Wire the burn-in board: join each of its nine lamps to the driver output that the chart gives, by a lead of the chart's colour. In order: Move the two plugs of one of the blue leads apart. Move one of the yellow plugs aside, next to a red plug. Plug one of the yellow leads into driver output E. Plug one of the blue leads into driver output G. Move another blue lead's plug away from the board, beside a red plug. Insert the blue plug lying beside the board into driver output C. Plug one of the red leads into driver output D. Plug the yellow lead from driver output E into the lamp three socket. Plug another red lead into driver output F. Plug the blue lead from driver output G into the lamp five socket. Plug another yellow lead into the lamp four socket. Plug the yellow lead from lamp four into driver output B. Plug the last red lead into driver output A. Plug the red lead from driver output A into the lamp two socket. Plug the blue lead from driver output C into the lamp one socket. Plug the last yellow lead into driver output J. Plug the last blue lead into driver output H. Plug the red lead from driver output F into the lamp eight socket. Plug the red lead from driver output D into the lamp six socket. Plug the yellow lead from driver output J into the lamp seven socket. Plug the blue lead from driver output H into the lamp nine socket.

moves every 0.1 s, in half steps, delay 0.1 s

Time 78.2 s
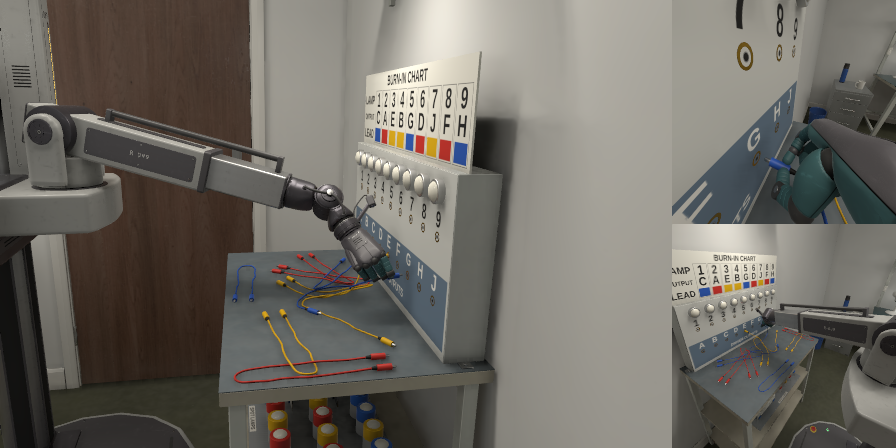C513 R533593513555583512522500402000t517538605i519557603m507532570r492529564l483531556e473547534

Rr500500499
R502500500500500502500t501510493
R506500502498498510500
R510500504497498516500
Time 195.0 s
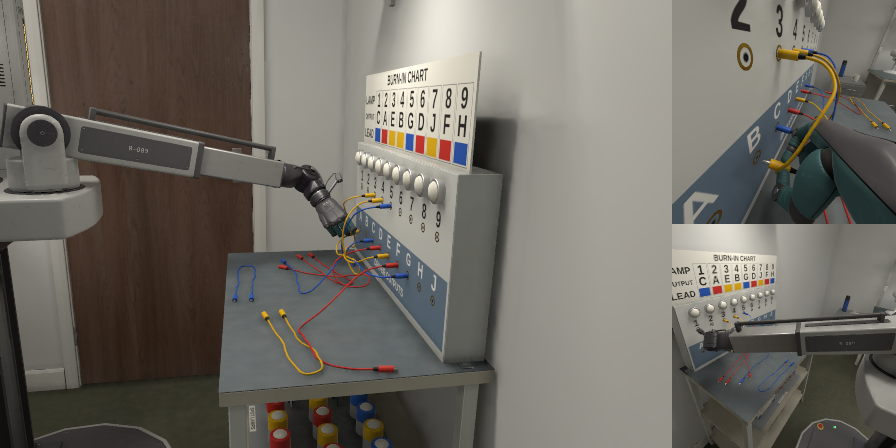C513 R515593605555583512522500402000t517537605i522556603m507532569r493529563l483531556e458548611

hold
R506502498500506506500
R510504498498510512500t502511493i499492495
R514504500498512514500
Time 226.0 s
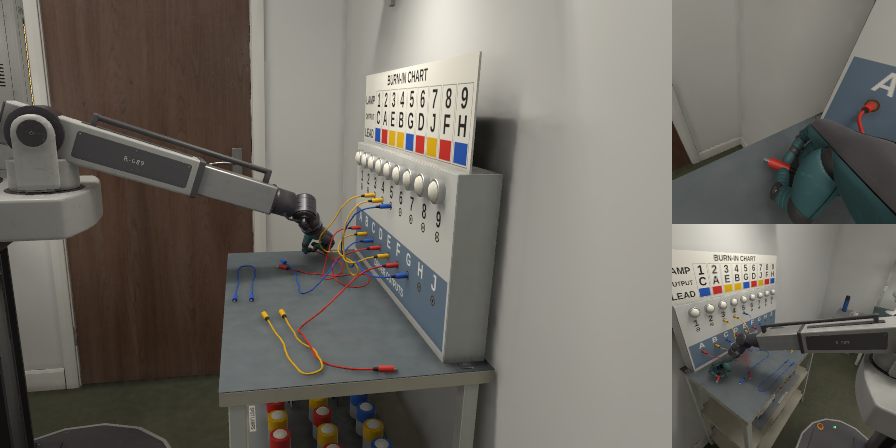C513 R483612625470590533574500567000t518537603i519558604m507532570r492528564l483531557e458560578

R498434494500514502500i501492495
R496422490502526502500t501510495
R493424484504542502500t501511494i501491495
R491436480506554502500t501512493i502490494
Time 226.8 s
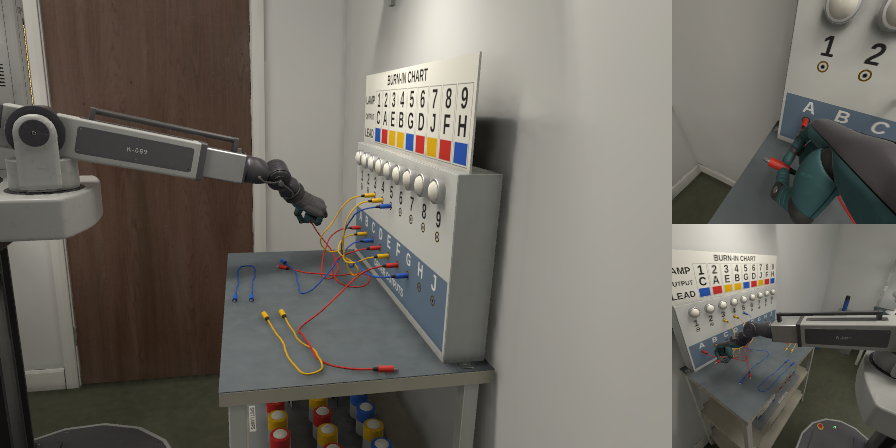C513 R483586620492587548599500515000t518538604i519557603m507532570r492528564l483531557e439540577

R523462477504562500500
R527464477504562500500t503520486i504484489
R529464479504562498500
R531464477504562498500
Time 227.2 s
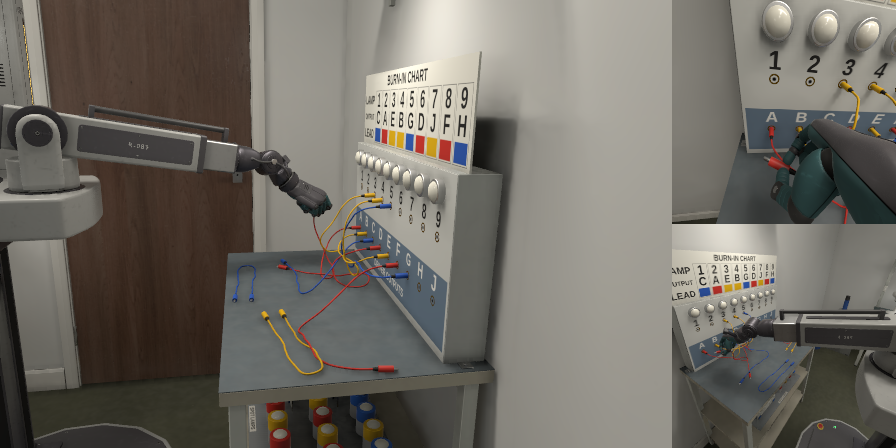C513 R488578615514585550596501471000t518538605i519557603m507532569r492528564l483531557e432534582

R533466477502562496500
R535466477502562496500
R537466479502562496500
R539466479504562496500
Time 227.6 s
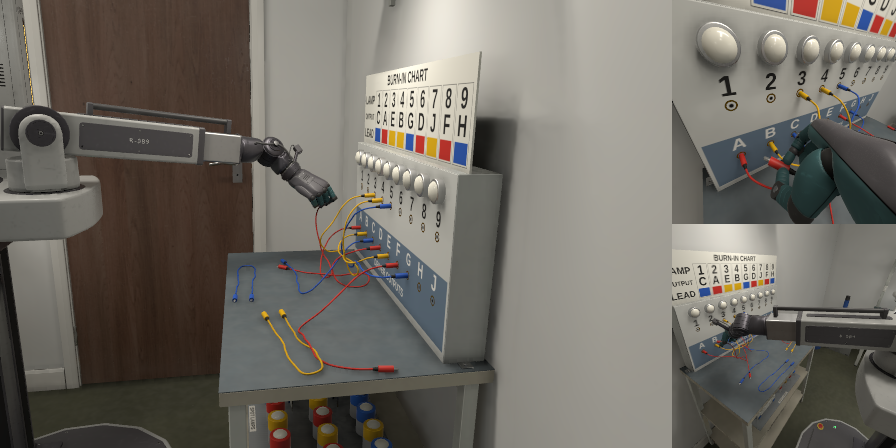C513 R495570610537583541574500433000t518538605i519557603m507532569r492528564l483531557e433528591

R539468479502562496500
R543468479502560496500
R550472484502554494500
R556478490500544496500
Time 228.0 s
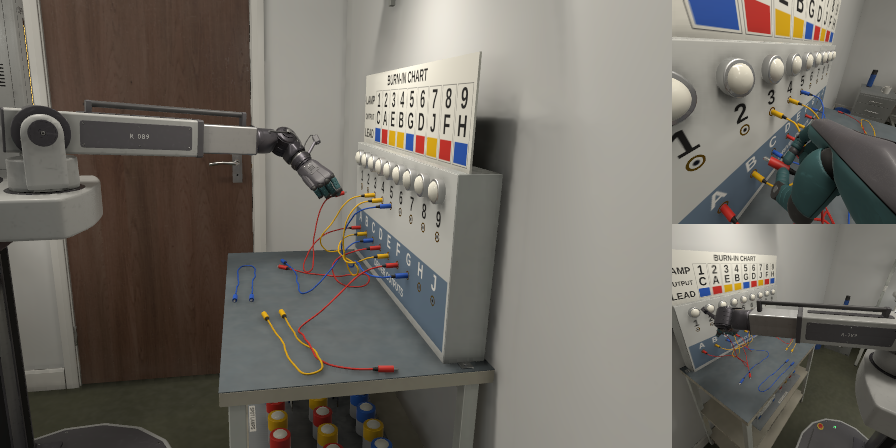C513 R504563605554581523539501408000t518538605i519557603m507532569r492528564l483531557e442523602

R556486496500528498500
R548492500500516498500
R528498501
Rt502516488i503488492r500500498l501500500
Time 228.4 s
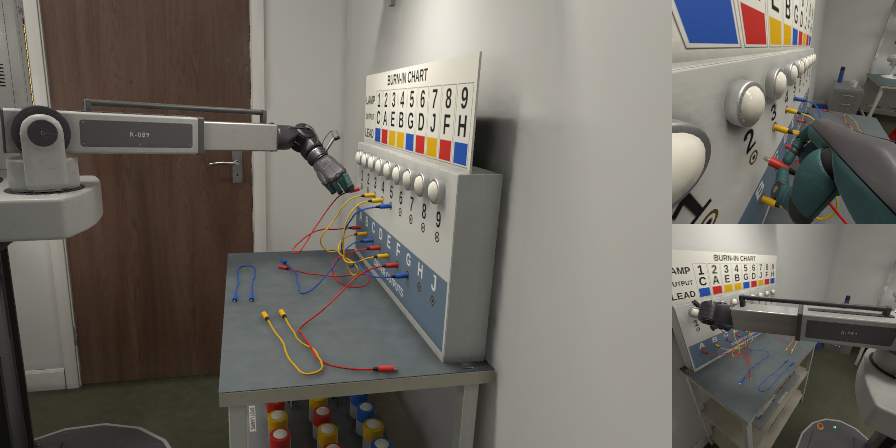C513 R514560605559580513521500402000t518538605i519557603m507532569r492528564l483531557e455521610

R502500498t502511492i502492495l500500499
Rt501510493i501493496
hold
Rl501500501
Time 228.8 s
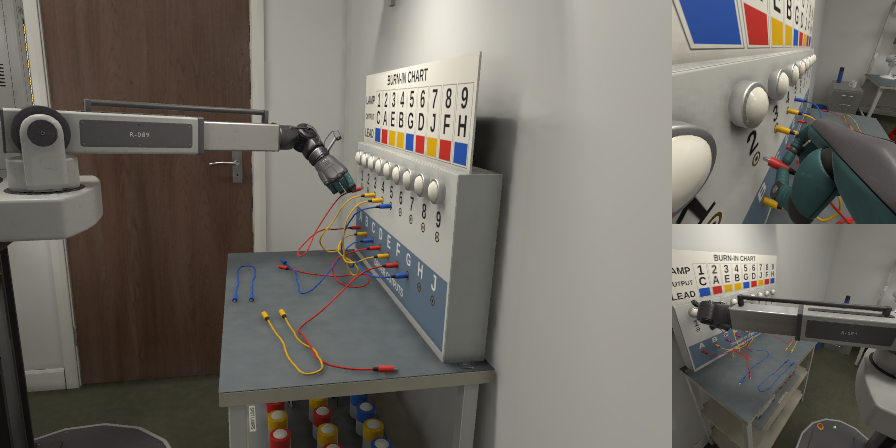C513 R515560605559580513521500402000t518538605i519557603m507532569r492528563l483531556e456521610

hold
hold
hold
R506500500498500512500
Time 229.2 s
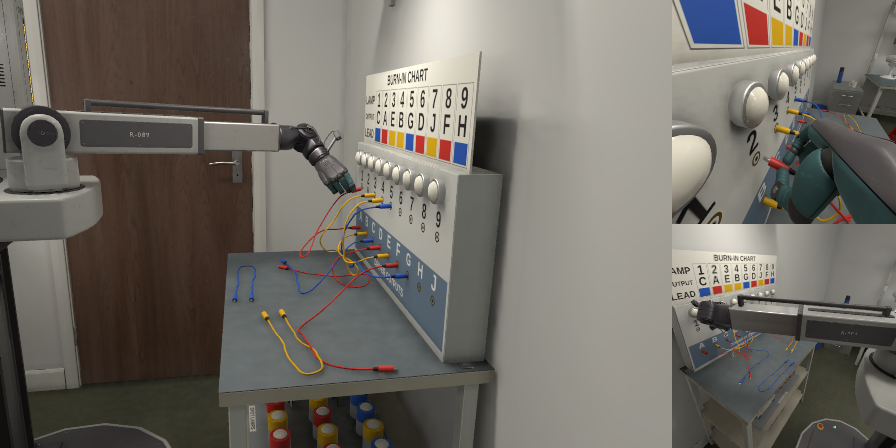C513 R515560605559580513521500402000t518538605i519557603m507532569r492528563l483531556e456521610

R510500500495500524500
R514500500493498528500t502512492i502492496
R512500500495498526500t501511492
R510500500497500516500
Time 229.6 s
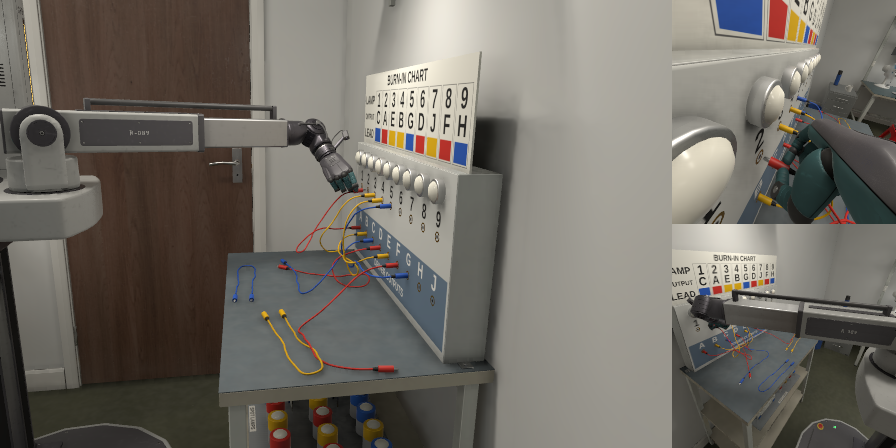C513 R516561605546588510522500402000t518538605i520557603m507532569r492528563l483531556e462518612

R508500500
R508500500
hold
R508498498
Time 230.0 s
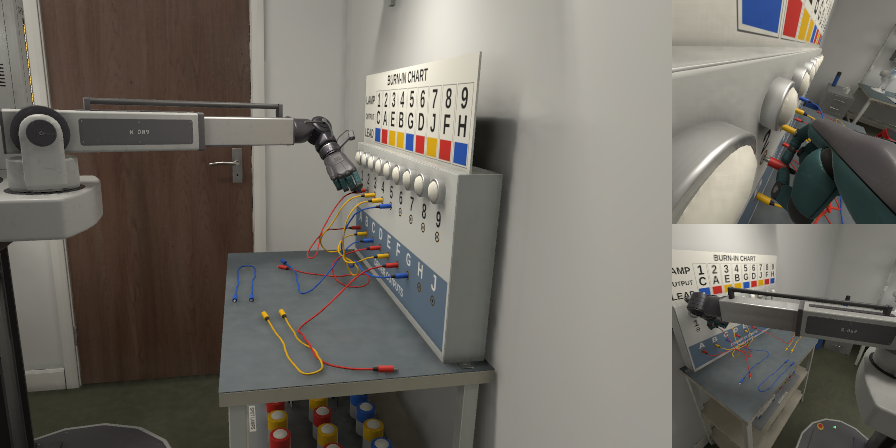C513 R517561605542590509522500402000t517538604i521557604m507532569r492528563l483531556e466516613

R508498500t502513492i500490494
R508500500t503515490i501488492
Rt504516488i502486490
Rt504515490i503488492l500500501
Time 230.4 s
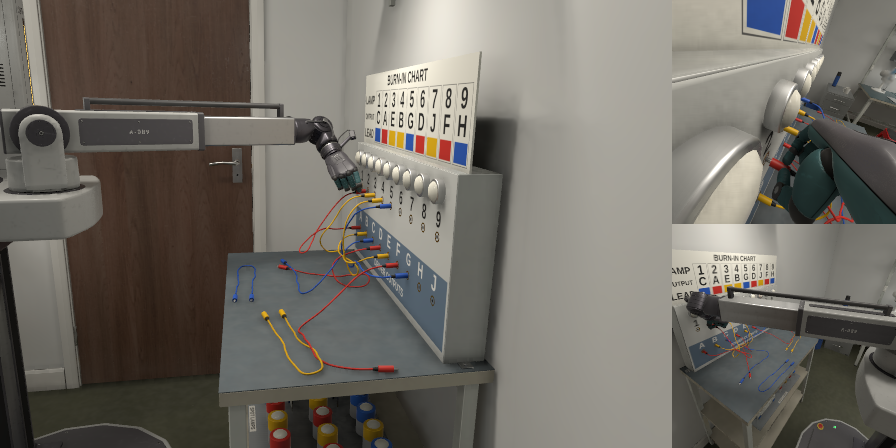C513 R518561605542590509522500402000t516538604i519558604m507532569r492528563l483531556e467516613

Rt504517488i503486490
Rt505519486i504484488
Rt505520484i504483487
Rt505521484i504482486
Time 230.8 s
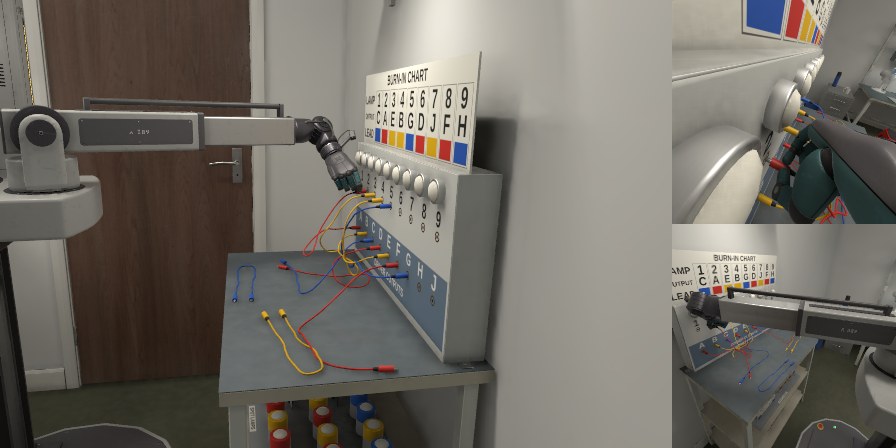C513 R518561605542590509522500402000t517538604i519558604m507532569r492528563l483531556e467516613

Rt505522483
R506500500t505522482i504481485
R510500500
R512500502
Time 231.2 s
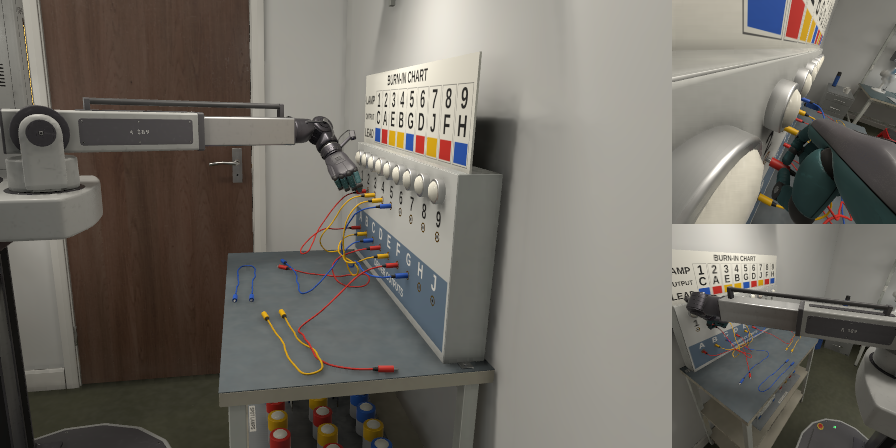C513 R518561606542590509522500402000t517538604i519558604m507532569r492528563l483531556e467516613

R512500502
R514500502
R516502501
R518502501
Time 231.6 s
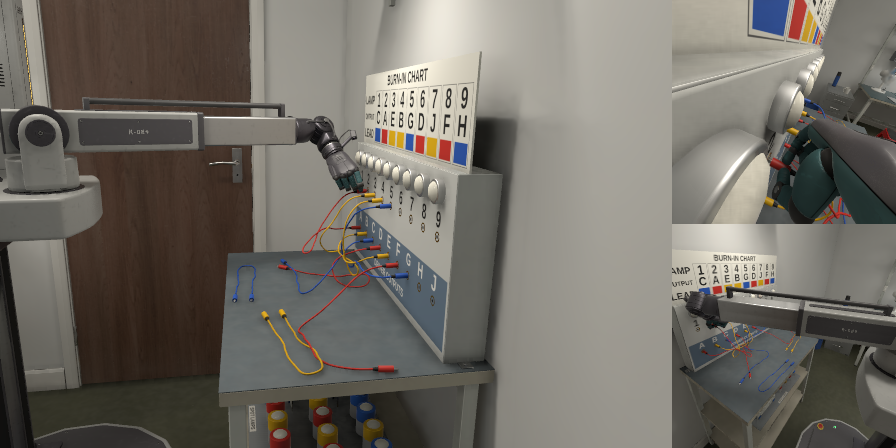C513 R519560606542590509522500402000t517538604i519558604m507532569r492528563l483531556e468516614

R518502501
hold
hold
hold
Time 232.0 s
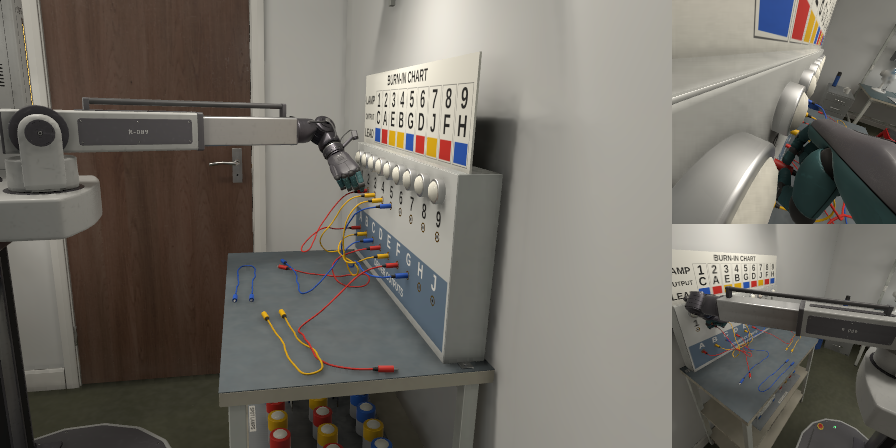C513 R520560606542590509522500402000t516539604i519557604m507532569r492528563l483531556e469517614

R512504502
hold
R512506502
R512508502
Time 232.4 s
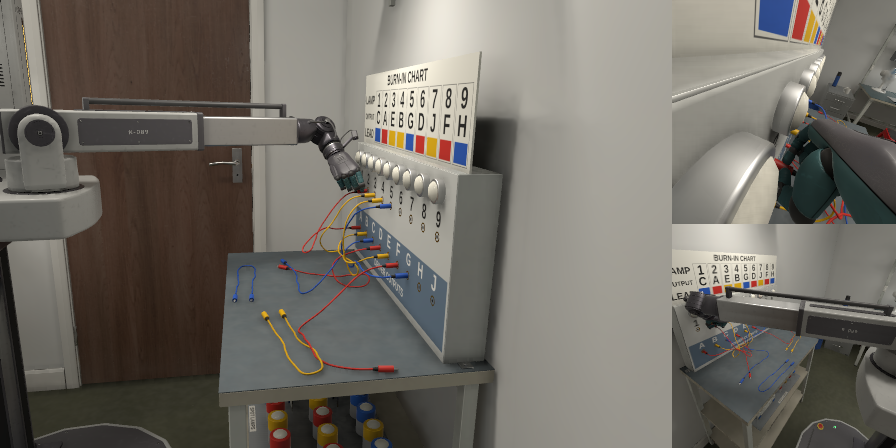C513 R520561606542590509522500402000t516539604i519557604m507532569r492528563l483531556e469517614

hold
Rt507522483
hold
hold
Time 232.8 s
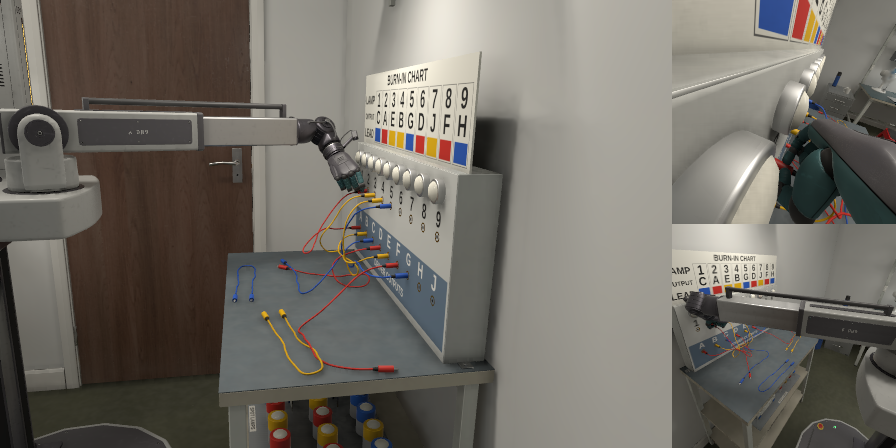C513 R520561606542590509522499402000t516539604i519557603m507532569r492528563l483531556e469517614

R512504502
R512502504
R512500504
R512498504
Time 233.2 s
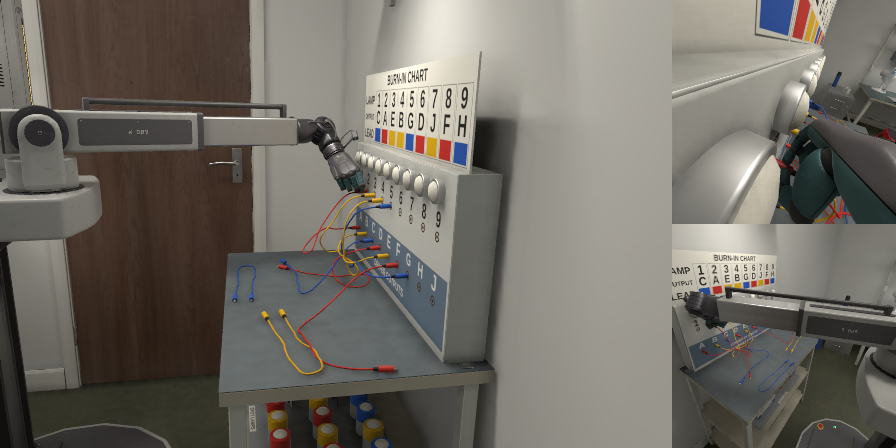C513 R520561606542590509521499402000t517539604i519557603m507532569r492528563l483531556e469517614

R512498502
R510496500
R508498498
R508502496
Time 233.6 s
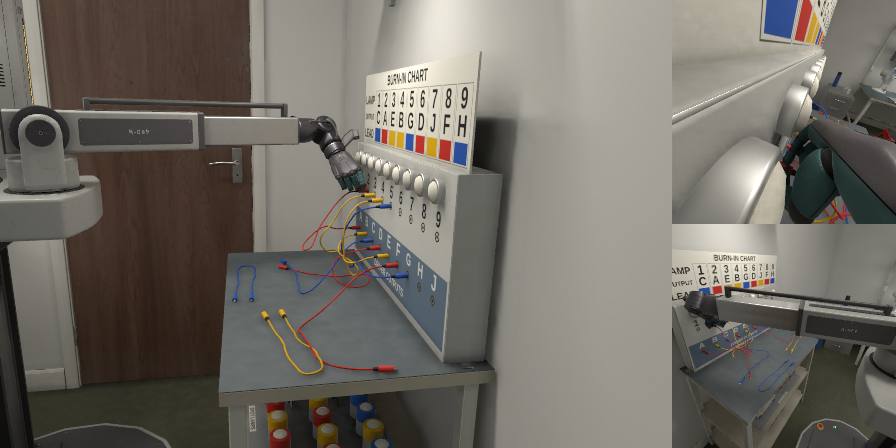C513 R521560606542590509522500402000t517539604i519557603m507532569r492528563l483531556e470516614

R506504498
R506504500
hold
hold
R504504498t504512492i502490494
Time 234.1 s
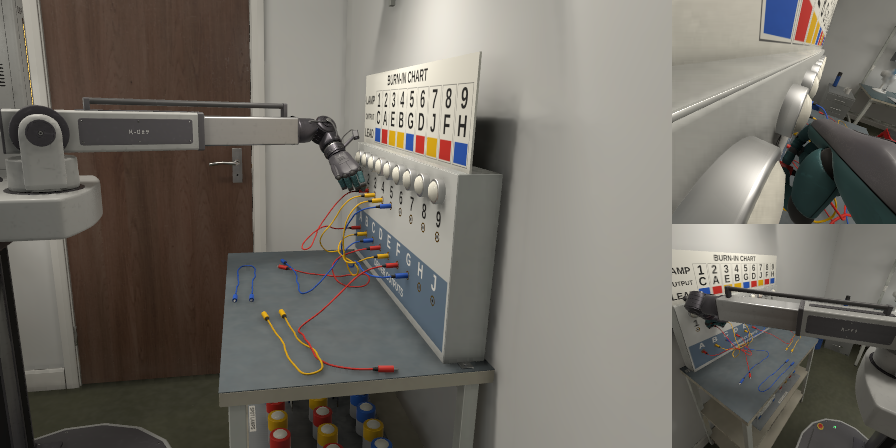C513 R521560606542590509522500402000t517538604i519557603m507532569r492528563l483531556e470516614

R500504498t499500500i499500500r500500501
Rt500499500i500501500r500500501
Rr500500499
Rt500499500i500501501r500500499
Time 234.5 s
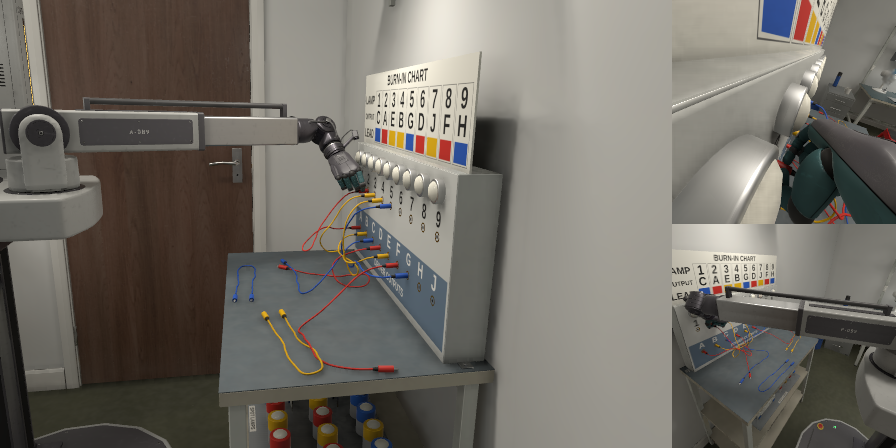C513 R520560606542590509522500402000t517537604i519558603m507532569r493528564l483531556e469516614

Rt500498501i500502501
Rt500494500i499506501m500500501r500500501
Rt500491500i498510501m500501508r499501505l499501504
Rt500493500i498508501m499501511r499501506l500500506
Rt500497500i499503501m499502511r499503507l500500509
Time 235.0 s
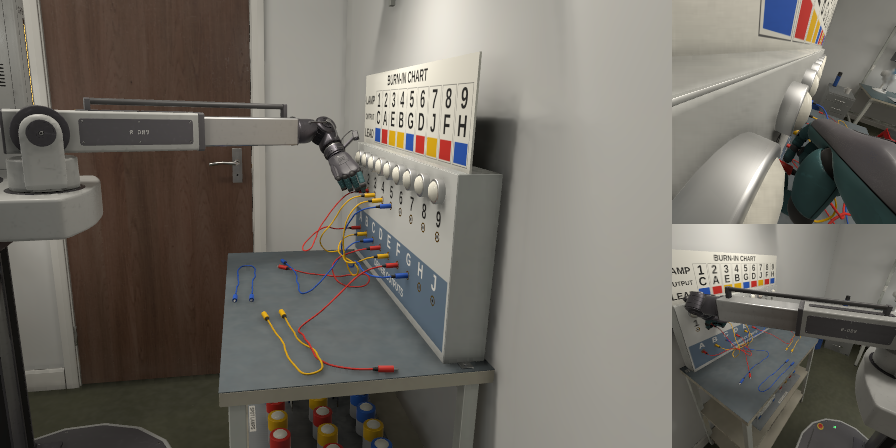C513 R521561606542590509522500402002t517532605i519564605m507532572r492528566l483531557e469517614

Ri500499500m499503509r500502508l500500505
R490488494502498500500t500501499m500501503r500501507l500501507
R474474491502496500500m500501503l500501506
R448474486502488498500m500501503
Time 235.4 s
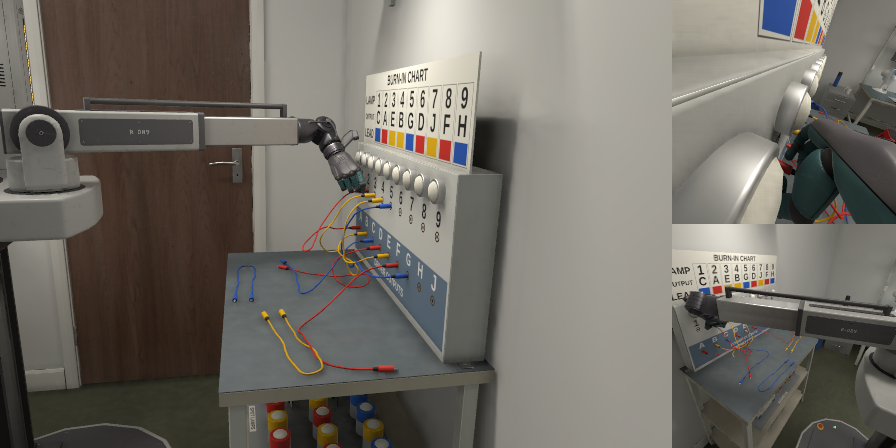C513 R520560606542590510522500403008t518529604i518567605m506535584r492531575l482532566e469516613

R425488480502478498500
R407508475504470496500
R397526471504464496500m500501501
R397540473504456498500
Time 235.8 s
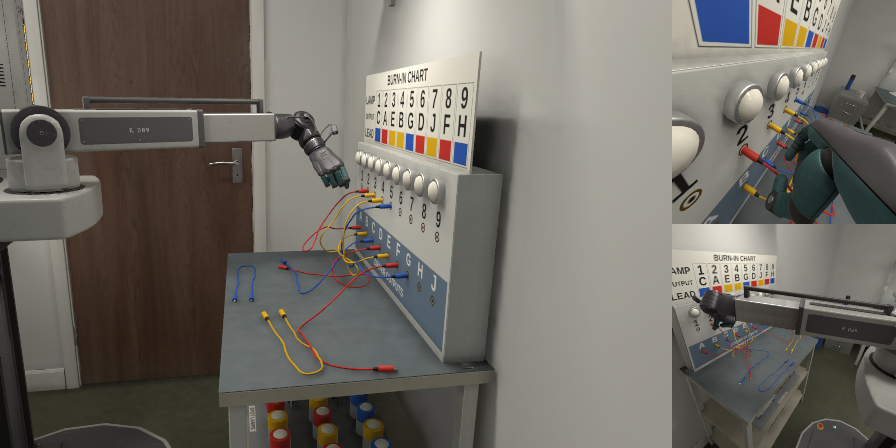C513 R505558603542589517536501407007t518529604i518567605m506535586r492531578l482532570e450514604

R401550479504450502500
R416560491502442506500
R434572504500432508500
R454576514496426510500
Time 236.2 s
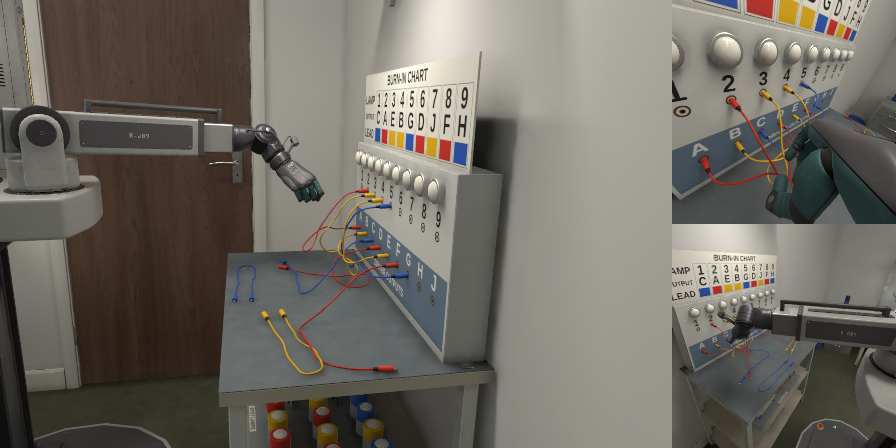C513 R484568600532589533567503426007t517529604i518567605m506536587r492531578l482532570e426522587

R467576517494424508500
R473576517496424506500
R472576515498424502500
R468576511500424498500
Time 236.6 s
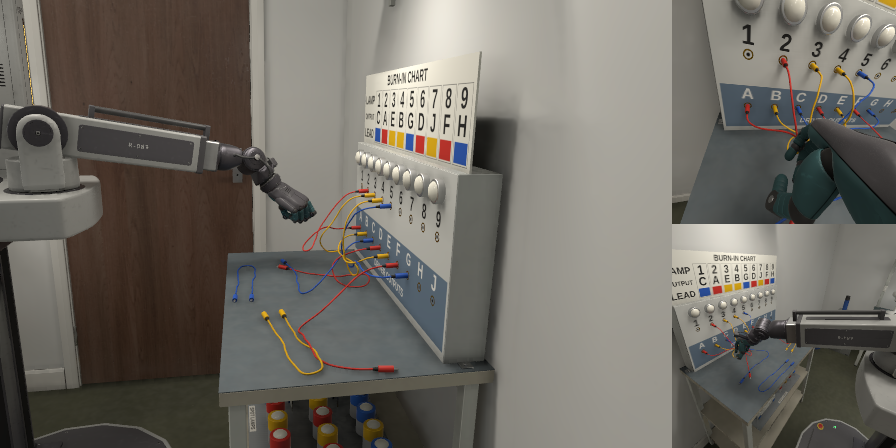C513 R474584603507591541596506472007t517529604i518567605m506536587r492531578l482532570e421533575

R462576505504426496500
R464576499506438494500
R472576497508450496500
R482570499506468498500
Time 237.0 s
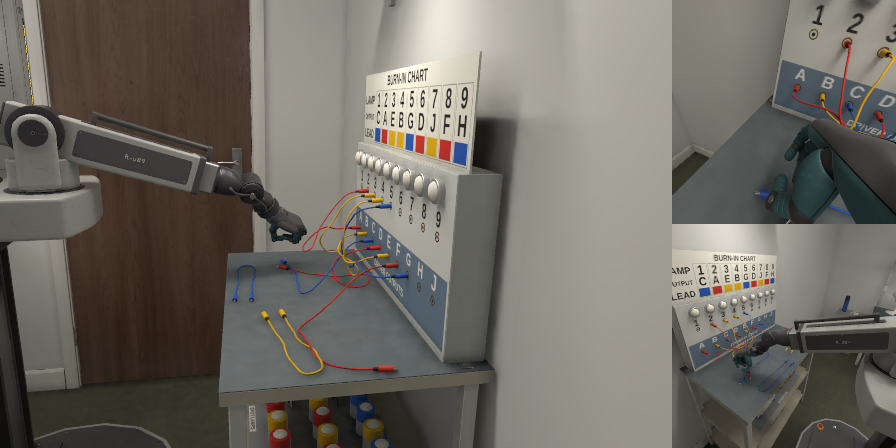C513 R465600605489591540597502522007t518529604i518567605m506536587r492531578l482532570e423547566

R492558500504484500500
R500538500
hold
hold
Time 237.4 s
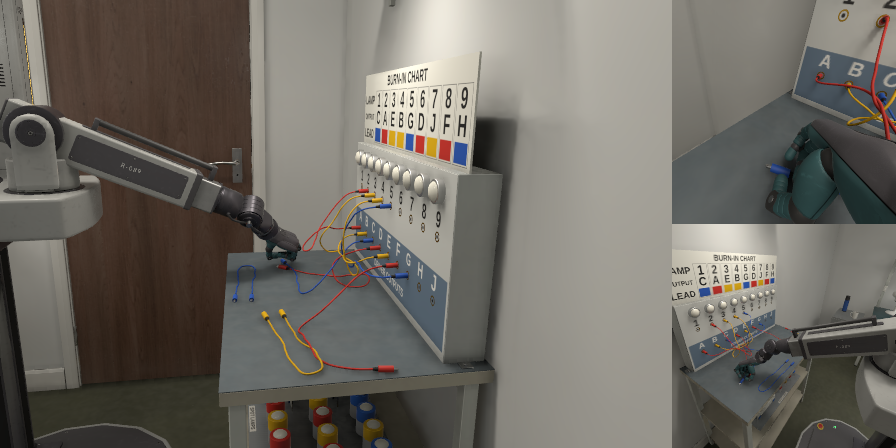C513 R462612605484590541593500537007t518529604i518567605m506536587r492531578l482532570e424558563

hold
hold
hold
R502504498
R504514498
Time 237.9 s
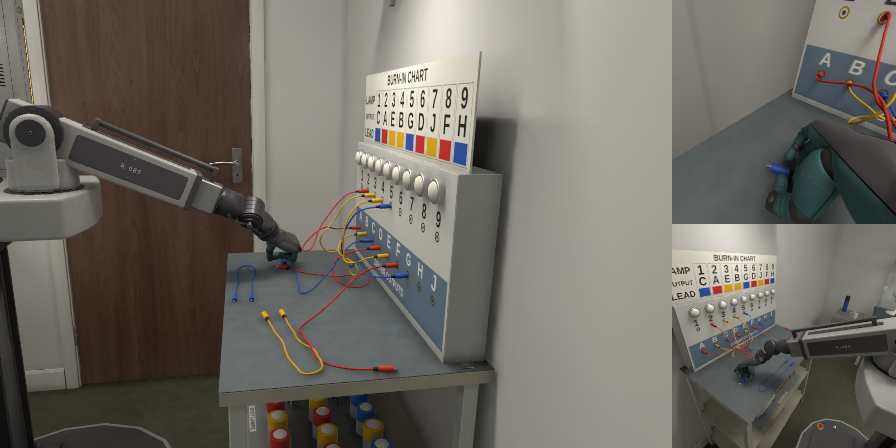C513 R462612605484590541593500537007t518529604i518567605m506536587r492531578l482532570e425558563

R506522498500498500500
R506526498t500503499i500497499m500500499r500500499
R502524498500500500500t500502500i500498500m500501500r500501500
R500516500i500498500m500501500
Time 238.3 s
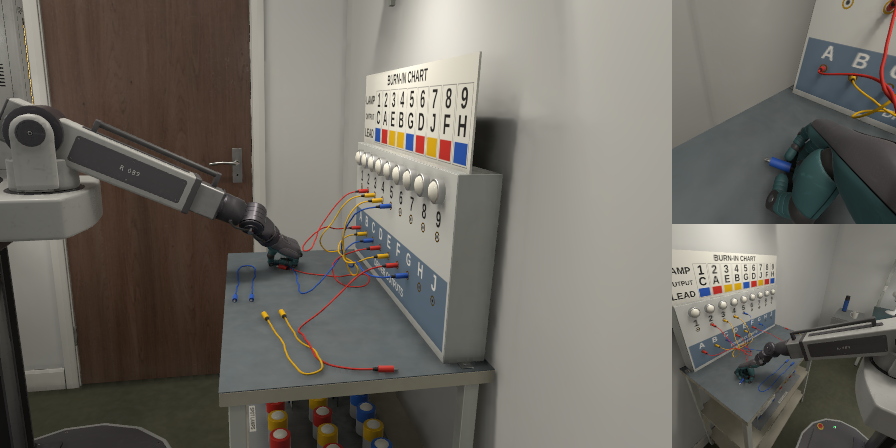C513 R463617605484590541593500537005t518530603i518565604m506536586r492531578l482532570e426562562

R500514500t500508497i501492497m500499498r500500497l500500499
R500512500t502515494i503485493m500498496r500499496l501499496
Rt502520491i504481489m500498496r500499496
Ri502486492m500498496r500499496l502500496
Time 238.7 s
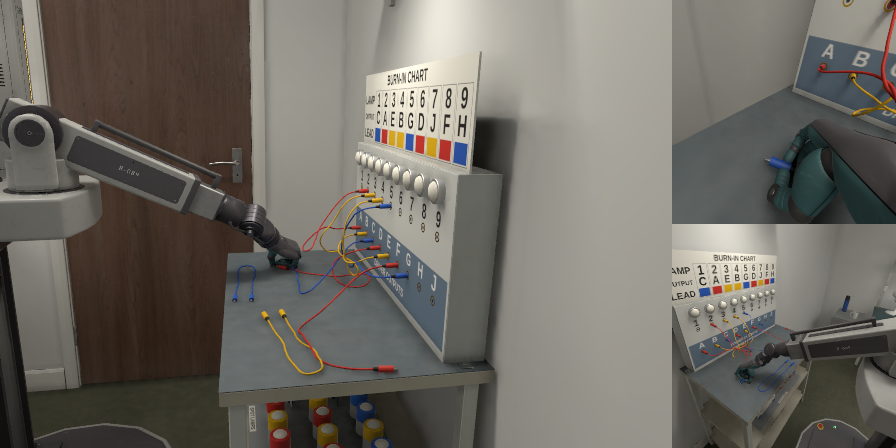C513 R463617604484590541593500537000t519536601i520558601m506535584r492531575l482531567e426563562

Rt500512496i501491497m500498496r500499496l502500496
R502510502t499508498i500496500m500499496r500499496l501500496
Rt498503500i499500502m500499496r500499496l501499496
Rt498498501i499503502m500499496r500499496l500499496
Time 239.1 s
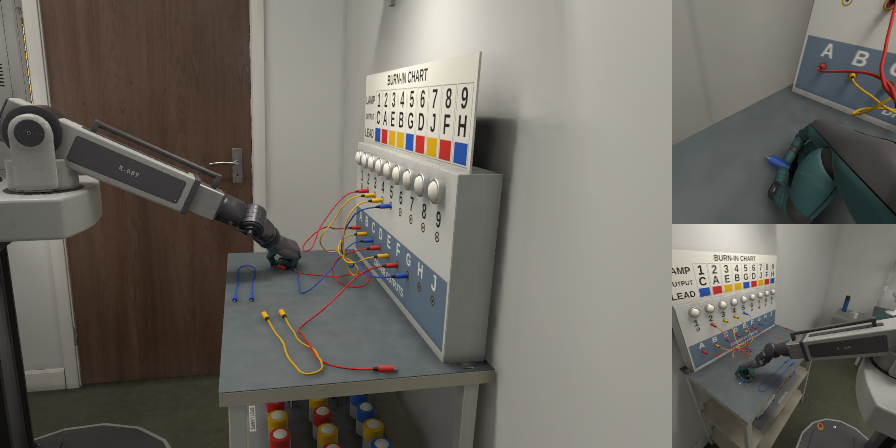C513 R463617604484590541593500537000t520537602i519558602m506533579r492530571l484531562e426563562

Rm500499496r500499496l500500498
Rt498497502i499502502m500501500r499500499l500501502
Ri499503502m500501504r499501502l500501506
Rm500502506r499501504l500501507
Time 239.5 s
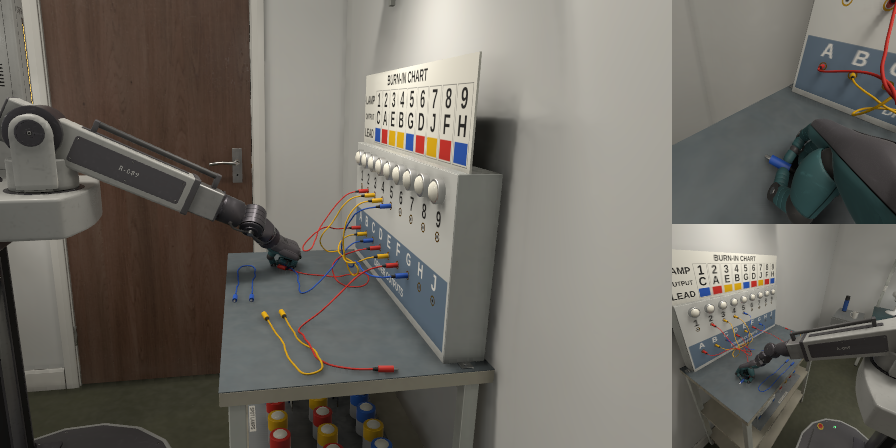C513 R463617604484590541593500537000t520536601i519559602m507533576r492529569l483531560e426563562

Rm500502506r500501504l500501506
Rt498500502i499501502r500501503l500501505
R500510502t498502501i500499501m500500501r500500499l500500502
Rt499505499i501496499m500499496r500499496l501500498
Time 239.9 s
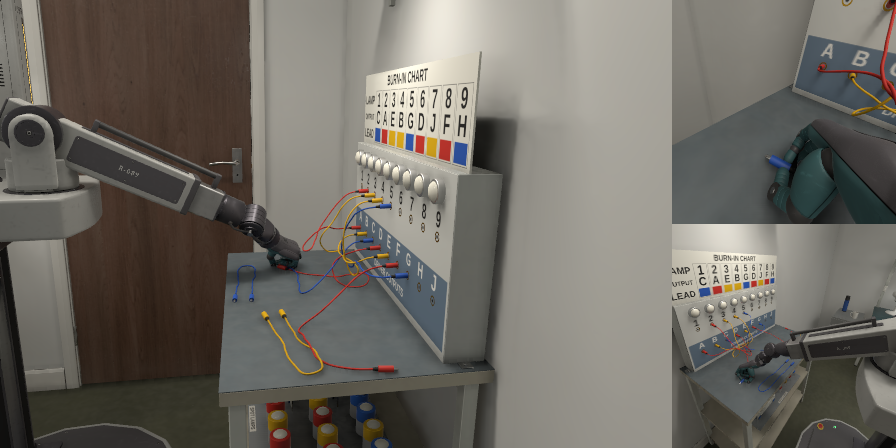C513 R463617604484590541593500537000t520536601i519559602m507535582r492531575l483532566e426563562

Rt499507499i501494499l501499496
Ri501494498m500499496r500499496
Rm500499496r500499496l501500496
Rm500499496r500499496l501500496
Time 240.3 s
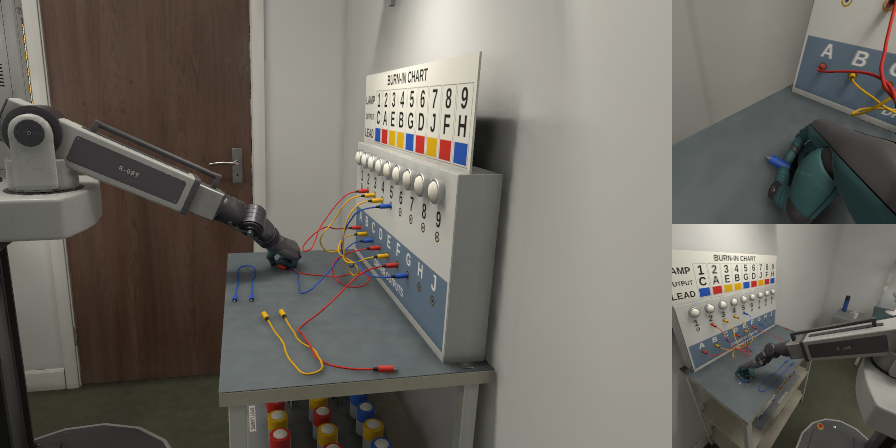C513 R463617604484590541593500537000t520537602i519559602m507534578r492529571l483531562e426563562

Rm500499496r500499496
Rm500499496r500500496l500500497
R502500500t499508497i501493497m500499496r500500496
R502496502i501492497
